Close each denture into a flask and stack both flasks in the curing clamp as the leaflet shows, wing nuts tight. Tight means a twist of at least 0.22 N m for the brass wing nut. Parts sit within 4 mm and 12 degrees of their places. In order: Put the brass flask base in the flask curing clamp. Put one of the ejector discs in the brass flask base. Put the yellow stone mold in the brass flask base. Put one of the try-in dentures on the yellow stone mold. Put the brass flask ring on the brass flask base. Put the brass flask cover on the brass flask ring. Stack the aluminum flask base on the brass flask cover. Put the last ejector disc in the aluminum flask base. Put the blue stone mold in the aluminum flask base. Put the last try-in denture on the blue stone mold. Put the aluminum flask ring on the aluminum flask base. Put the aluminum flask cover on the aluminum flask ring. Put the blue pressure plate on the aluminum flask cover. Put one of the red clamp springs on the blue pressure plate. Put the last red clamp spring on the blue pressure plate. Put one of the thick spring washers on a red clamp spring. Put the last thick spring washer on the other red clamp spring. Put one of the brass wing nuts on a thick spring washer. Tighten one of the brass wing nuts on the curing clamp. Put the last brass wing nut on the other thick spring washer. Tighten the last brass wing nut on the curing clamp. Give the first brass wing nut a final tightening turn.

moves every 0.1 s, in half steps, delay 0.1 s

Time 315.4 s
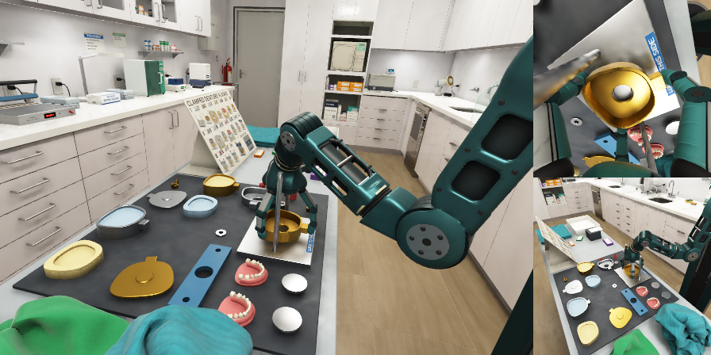C523 R511591398500600499528499404110t500439653i559534653m447530652e562556340

R500504500
R502504499
R502504499
R502504499
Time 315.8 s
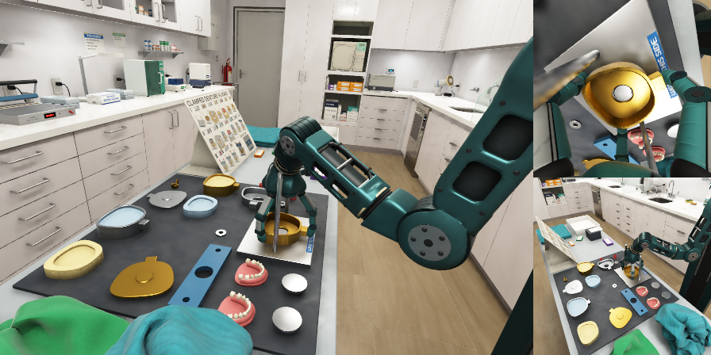C523 R511593398500600499528499404110t500439653i559534653m447530652e563556340

R502504499
R500496500500500500500
hold
R500496500
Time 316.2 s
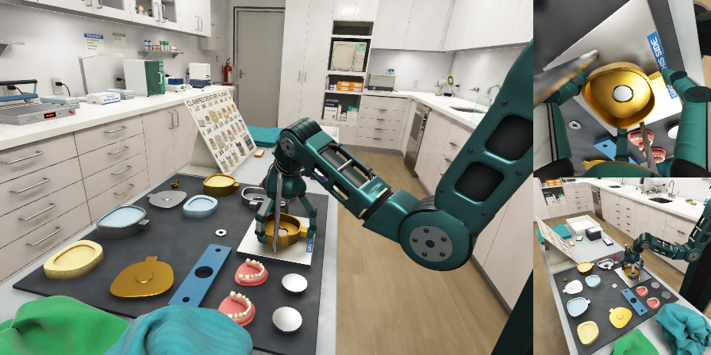C523 R511593398500600500528500404110t500439653i559534653m447530652e563556340

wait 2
Ri452472491m547472486
R502500499t500529497i461477495m538477491
Rt500511500i485491501m515491500
Rt500499500i501500500m500500501
Rt500499500m499501500
Rt500499500i501501500m499501500
